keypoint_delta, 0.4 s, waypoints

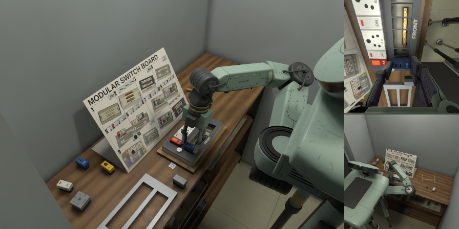R 77 681 574, -10 98 -14, 82 0 -57, 44. Base. Camera 1566, 1 69 73, 100 -1 0

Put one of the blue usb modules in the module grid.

R500506500509500494491500506
